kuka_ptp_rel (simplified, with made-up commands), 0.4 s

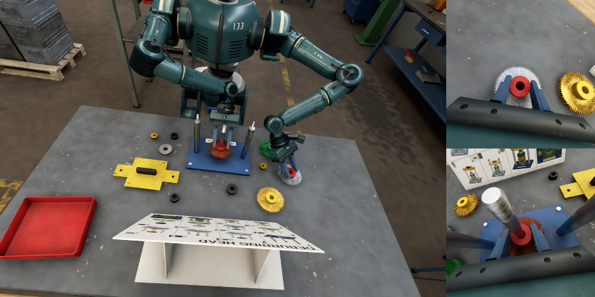R joints 94 -2 -116 111 -137 86 -56, 420 56 75, 71 1 -70, 1 -100 0, 41. L joints 86 54 -120 115 -150 85 -54, 472 343 28, 50 52 -69, 72 -69 0, 39. Torso joints 428. Base. Camera 949 25 713, -63 5 -78, -7 99 12

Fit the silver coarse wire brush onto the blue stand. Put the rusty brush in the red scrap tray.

R: PTP_REL {A1 6.80, A2 2.50, A3 7.30, A4 3.59, A5 7.87, A6 2.45, A7 -4.05}
R: GRIP(28.9)
L: PTP_REL {A1 1.19, A2 0.72, A3 0.47, A4 1.16, A5 0.89, A6 0.78, A7 -0.91}
L: GRIP(29.4)
